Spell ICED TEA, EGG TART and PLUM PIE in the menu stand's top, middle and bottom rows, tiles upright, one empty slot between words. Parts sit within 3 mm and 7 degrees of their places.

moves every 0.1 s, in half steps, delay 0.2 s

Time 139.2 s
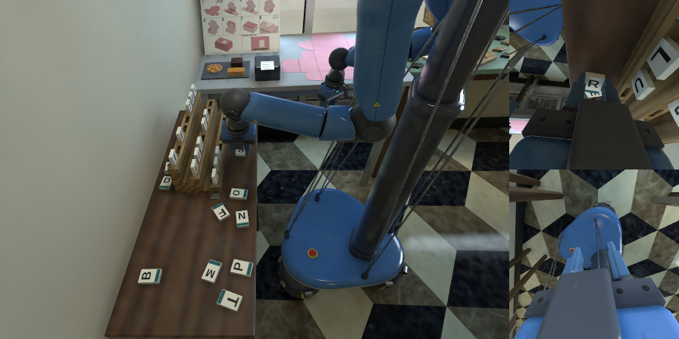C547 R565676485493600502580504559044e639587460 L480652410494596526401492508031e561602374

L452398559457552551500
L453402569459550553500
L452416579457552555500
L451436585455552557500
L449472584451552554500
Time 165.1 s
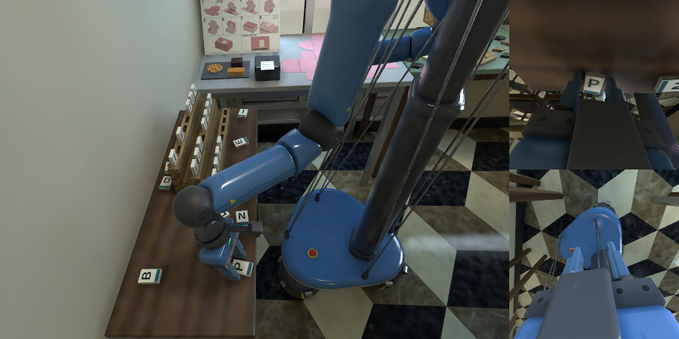C547 R565676485493600502580504559044e639587460 L483661316525597494523501597044e532601368

hold
hold
hold
L500496500
L495484507498500500500
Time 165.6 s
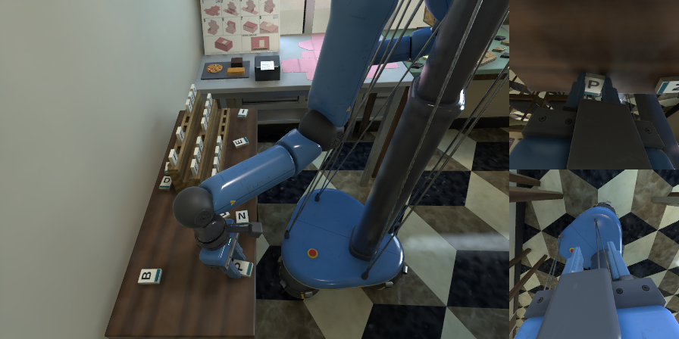C547 R565676485493600502580504559044e639587460 L483661317525597494523500597031e532601368

L488468519492500501500
L473452543481500506500
L461442570472498511500
L457442585468498516500
L458444594467496520500
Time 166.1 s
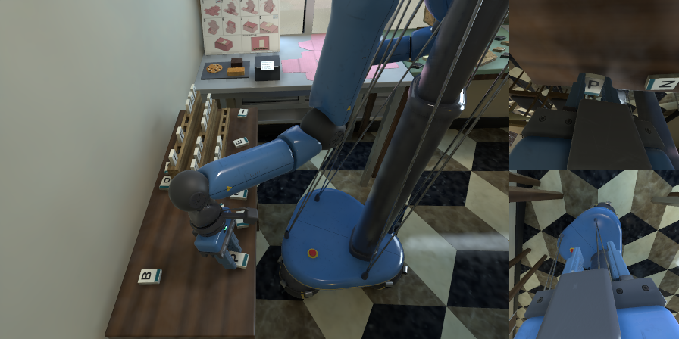C547 R565676485493600502580504559044e639587460 L479654321523596486523508597031e534602371

L462446598468496528500
L465448601471496537500
L469450605477498543500
L471452607482498548500
L470458613489500553500
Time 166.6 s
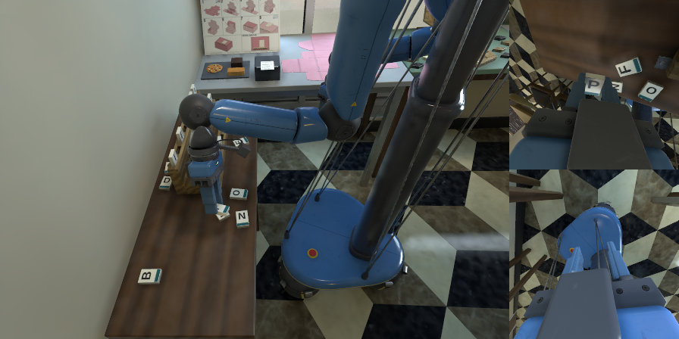C547 R565677485493600502580504559044e639587460 L468639347502590457513542590031e545603378

L469464617497502556500
L469472619505506557500
L471480623511510556500
L476488628518512553500
L482498629524516547500
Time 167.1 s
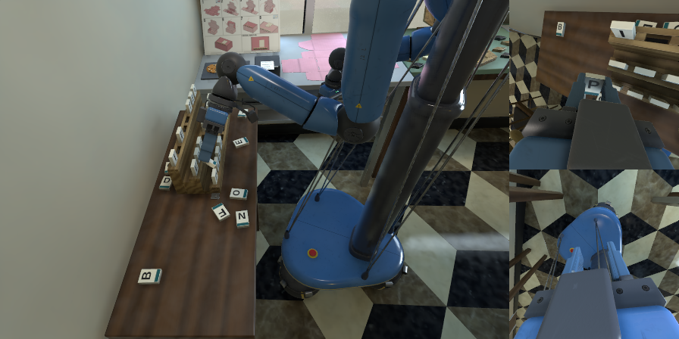C547 R565677485493600502580504559044e639587460 L460628379459576450489550586031e554602374

L490508630527518540500
L498516631530520536500
L508522630531522530500
L519532623531524524500
L525548610530524518500
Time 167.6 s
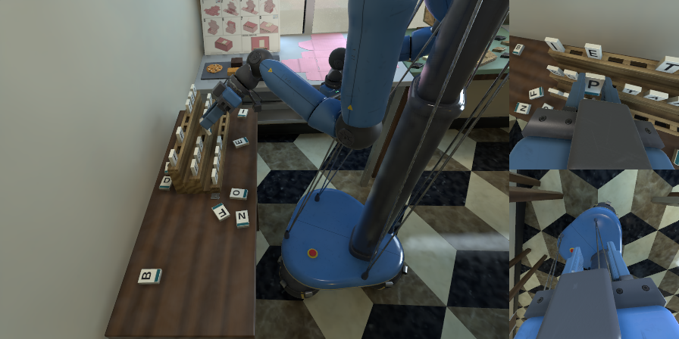C547 R565676485493600502580504559044e639587460 L456627414424559473485525596031e553602370

L525558588525520511500
L516554550515512506500
L506542519506506501500
L501524504
hold
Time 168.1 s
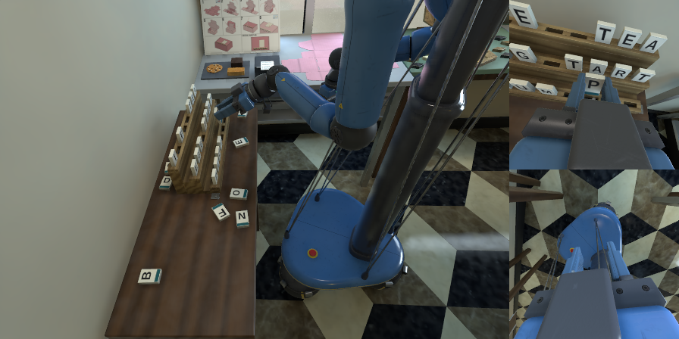C547 R565676485493600502580504559044e639587460 L462639439413550500500501600031e550602369

hold
L502500500500500502500
L504504500501500512500
L504508499500500520500
L506510499499500524500
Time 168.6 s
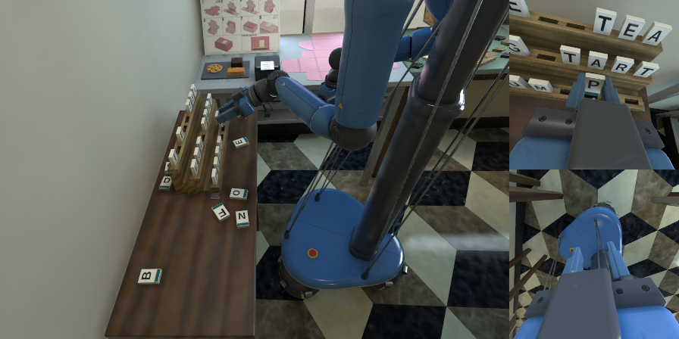C547 R565676485493600502580504559044e639587460 L462643440413550501501500600031e550602369

L508510501501500524500
L506512501501500522500
L504512500500500518500
L504512500501500510500
L502514500
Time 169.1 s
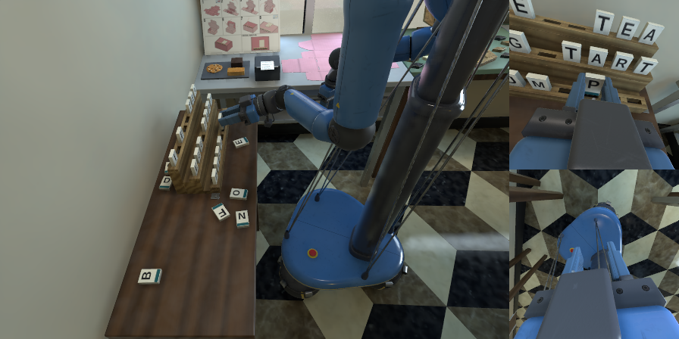C547 R565676485493600502580504559044e639587460 L464645440405530501501500600031e549602369

L500516500
L500516500
L500512500
L500510500
hold
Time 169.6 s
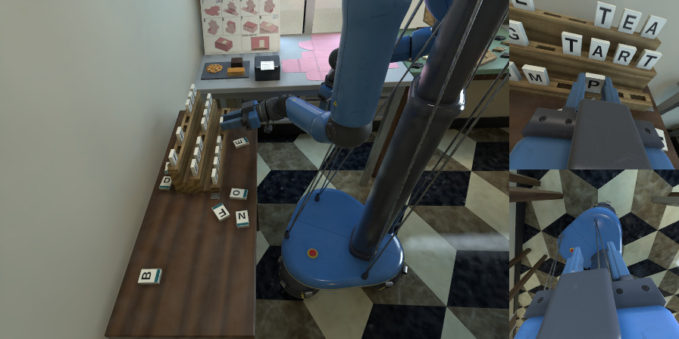C547 R565676485493600502580504559044e639587460 L464649440403526501501500600031e548603371

hold
L500502500500500500510
L500502500500500500506
hold
hold
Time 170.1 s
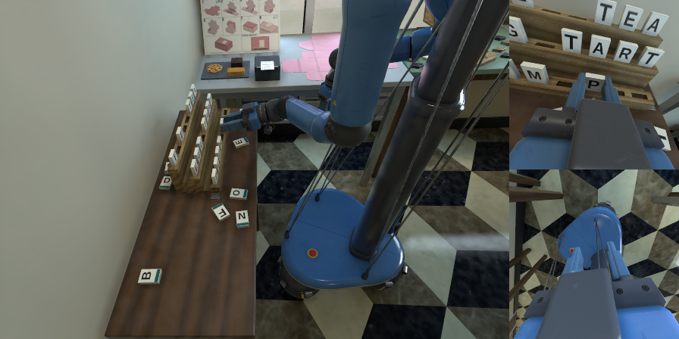C547 R565676485493600502580504559044e639587460 L464650440403525501501500600031e548603372

hold
hold
L502498498
L514488500
L528478501494500497500
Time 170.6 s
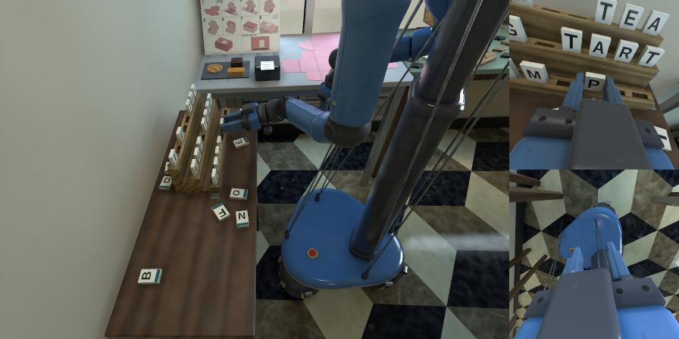C547 R565676485493600502580504559044e639587460 L464651440403525501501500600037e548603372

L532474504473494489500
L527480509448490478507
L514496520430492463500
L503514527423498452500
L502522534424506442500
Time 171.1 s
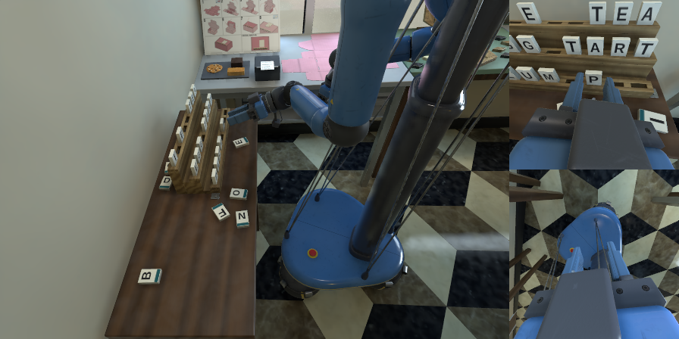C547 R565676485493600502580504559044e639587460 L471646441406533492498520598037e547603373

L506522537427514437500
L509518541434522433500
L513514544442528430500
L516510546449534427500
L518506547455540426500
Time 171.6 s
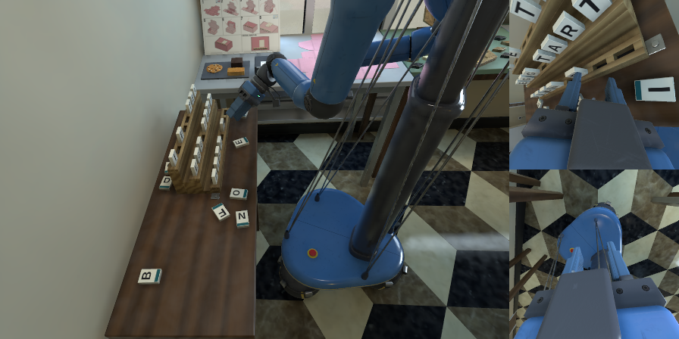C547 R565676485493600502580504559044e639587460 L473651452434565463540572556044e539601397

L520498549461544425500
L522494549467546423500
L522492547475548424500
L521494541483546429500
L515502528488532448500
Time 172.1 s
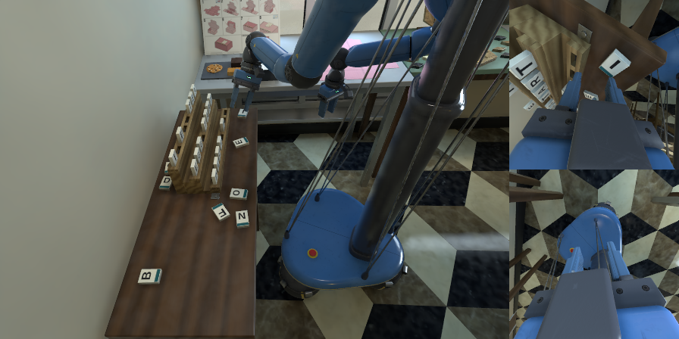C547 R565676485493600502580504559044e639587460 L478652465471583453594534503044e528592418

L508512515496520469500
L505510507500510486500
hold
hold
hold
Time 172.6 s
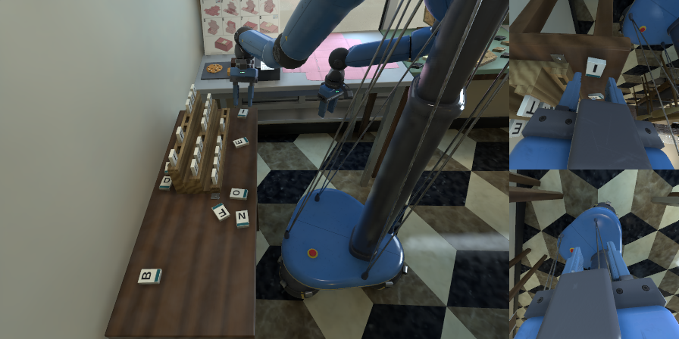C547 R565677485493600502580504559044e639587460 L481653470490587451598500480044e521583429

L498514500
L498528500
L500530500
L500526502
L500518502
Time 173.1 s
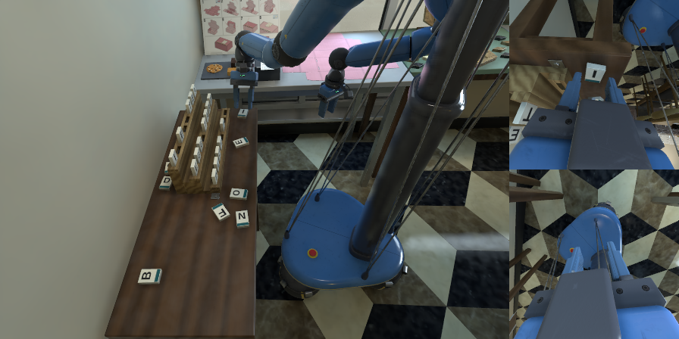C547 R565676485493600502580504559044e639587460 L481657470490587451598500480044e520582430

L500508500500500500472
hold
hold
hold
hold
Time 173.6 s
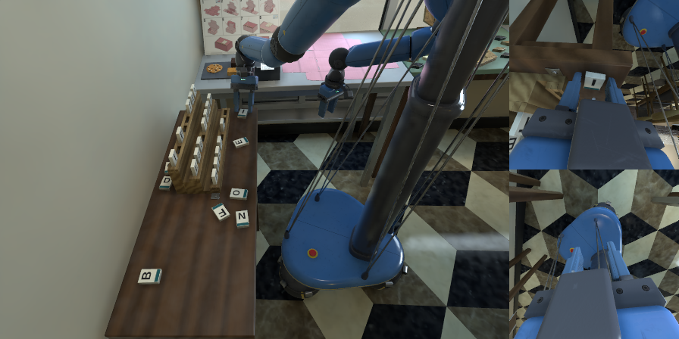C547 R565676485493600502580504559044e639587460 L481660470490587451598500480044e519580432

hold
L500498500500500502500
L500486500503496508500
L500476498506488517500
L499476492514474536500
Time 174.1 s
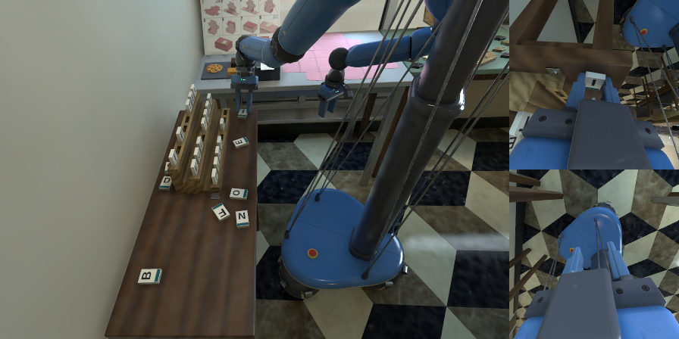C547 R565677485493600502580504559044e639587460 L481660471489587451598501481031e519580432

L496480485523458555500
L495484479532450564500
L491486475540448565500
L483486474546448564500
L477482471551448563500
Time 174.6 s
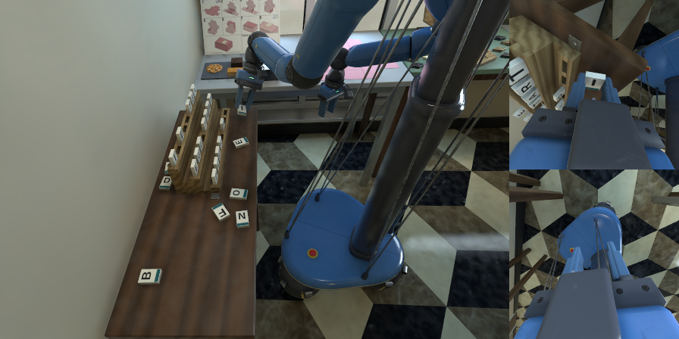C547 R565676485493600502580504559044e639587460 L480654467465586462588544519031e529592418

L473476471557452557500
L471472470562456554500
L468468468566458552500
L466464468571460549500
L465466470571466545500
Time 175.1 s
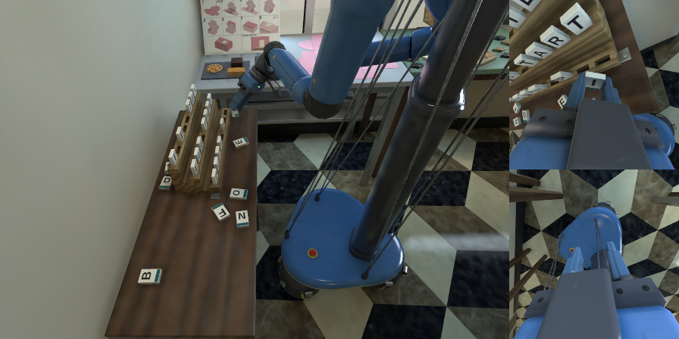C547 R565677485493600502580504559044e639587460 L473648459434573482535551578031e539601397

L469472472568474539500
L480492481551484526500
L489510491530492516500
L496512498513498508500
hold
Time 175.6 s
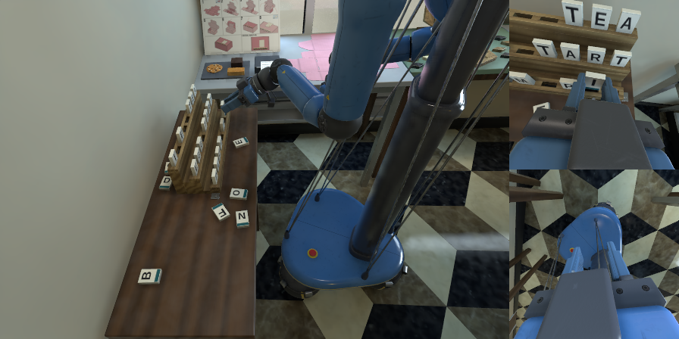C547 R565676485493600502580504559044e639587460 L466642452414552500502504600031e545603379

L500500500
hold
hold
L500506500
L498514500
L498516500502500500500
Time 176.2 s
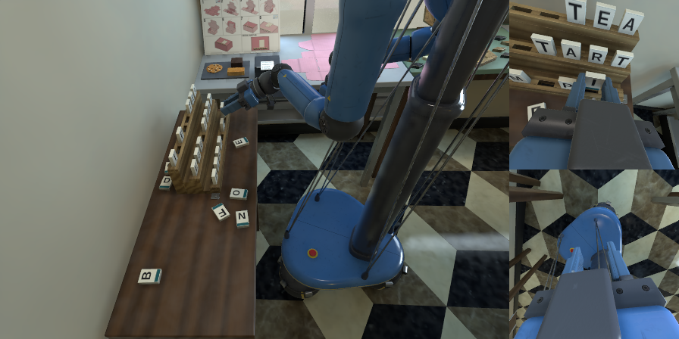C547 R565676485493600502580504559044e639587460 L465643452413550501501501600031e545603378

L500516500
L500516500
L500514500
L500516500
L500516500
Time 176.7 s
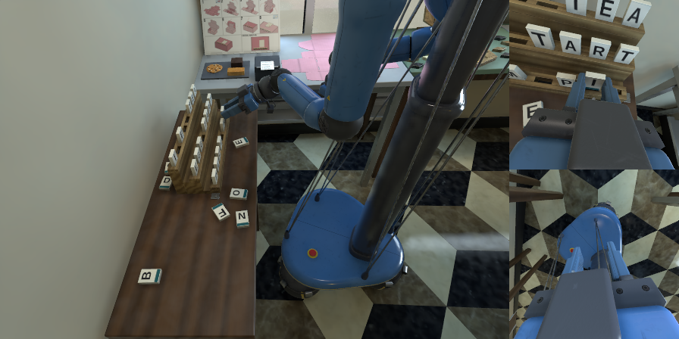C547 R565676485493600502580504559044e639587460 L465647452413550501501500600031e545603378

L500512500
L500508500
L500504500
hold
hold
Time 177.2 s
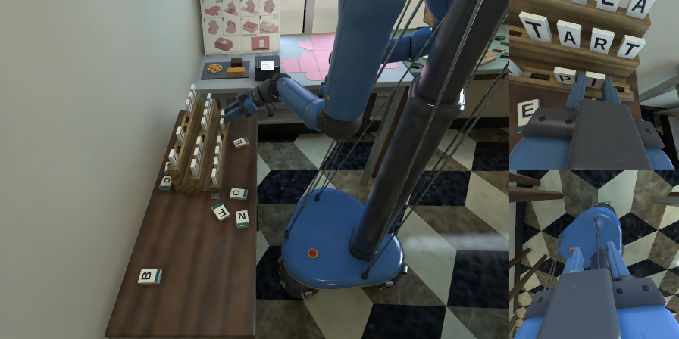C547 R565676485493600502580504559044e639587460 L465651452413550501501500600031e545603379

L500500500500500500510
L500500500500500500506
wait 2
L502498500
L512486499
L525472493500496496500
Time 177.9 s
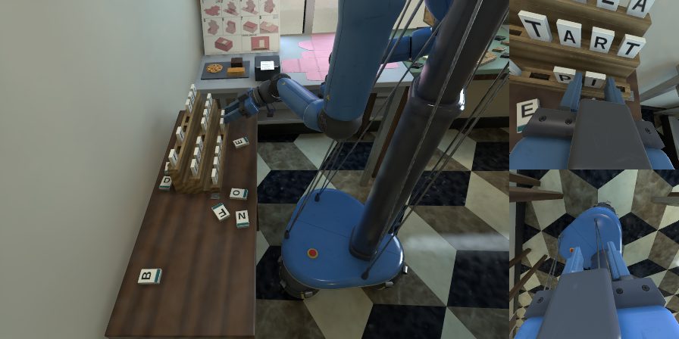C547 R565676485493600502580504559044e639587460 L465651452413550501501500600041e545603379

L539466464500482482500
L546472435503466462507
L548496419503458440500
L547520415503456424500
L539526430509464414500
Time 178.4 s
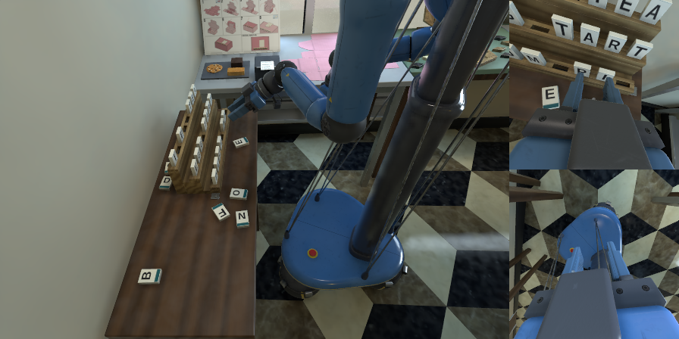C547 R565677485493600502580504559044e639587460 L473645445422562491488499599037e546603375

L528522451517472411500
L506516468528482417500
L487512478537490428500
L480514485534494452500
L483520492521496476500
